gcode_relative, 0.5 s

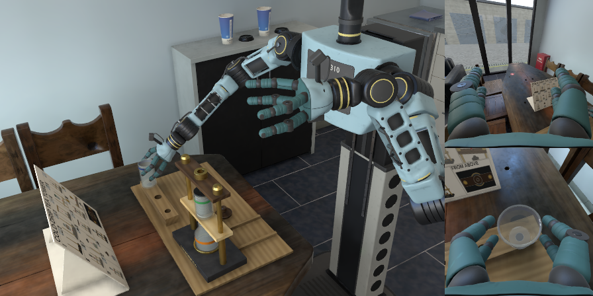R 563 -457 114, 71 -24 -67, -32 -95 0, 74, tips 19 -45 131, 19 45 131, -19 45 131, -19 -45 131. L 518 270 645, 93 -37 -7, -37 -93 2, 112, tips 19 66 131, 19 -66 131, -19 -66 131, -19 66 131. Base. Camera 900 886 992, -38 -77 -51, -88 47 -6

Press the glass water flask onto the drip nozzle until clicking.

T1 G91 G1 X-0.1 Y0.3 Z-0.4 A0.1 B0.1 C0.1 S51.1
T1 M100 (thumb) 0.0 12.2 0.0
T1 M100 (index) 0.0 -12.4 0.0
T1 M100 (middle) 0.0 -11.3 0.0
T1 M100 (ring) 0.0 11.6 0.0
T2 G91 G1 X-0.1 Y0.3 Z0.0
